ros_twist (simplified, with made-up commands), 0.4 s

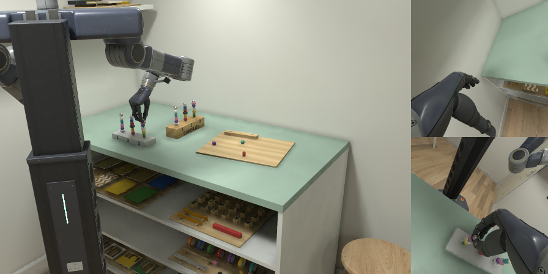R 476 -248 122, 0 0 -100, -68 73 0, 5, tips 14 36 124, 24 57 126, 6 56 125, -10 43 56, -22 42 51. L 496 182 246, 0 0 -100, -100 0 0, 96, tips 15 12 123, 21 -106 124, 4 -106 125, -13 -107 122, -28 -104 102. Base. Camera -1255 -245 683, 92 -15 -36, -17 -98 -2

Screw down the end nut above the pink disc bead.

right_twist: {linear: {x: 0.000, y: -0.002, z: 0.000}, angular: {x: 0.00, y: 0.00, z: -0.24}}
right_gripper: {position: 0.000}
right_thumb: {thumb_x: 0.003, thumb_y: 0.000, thumb_z: -0.002}
right_index: {index_x: 0.000, index_y: 0.000, index_z: 0.000}
right_middle: {middle_x: 0.000, middle_y: 0.000, middle_z: 0.000}
right_ring: {ring_x: 0.000, ring_y: 0.000, ring_z: 0.000}
right_little: {little_x: 0.000, little_y: 0.000, little_z: 0.000}
left_twist: {linear: {x: 0.000, y: 0.000, z: 0.000}, angular: {x: 0.00, y: 0.00, z: 0.00}}
left_gripper: {position: 0.096}
left_thumb: {thumb_x: 0.000, thumb_y: 0.000, thumb_z: 0.000}
left_index: {index_x: 0.000, index_y: 0.000, index_z: 0.000}
left_middle: {middle_x: 0.000, middle_y: 0.000, middle_z: 0.000}
left_ring: {ring_x: 0.000, ring_y: 0.000, ring_z: 0.000}
left_little: {little_x: 0.000, little_y: 0.000, little_z: 0.000}
cmd_vel: {linear: {x: 0.000, y: 0.000}, angular: {z: 0.000}}
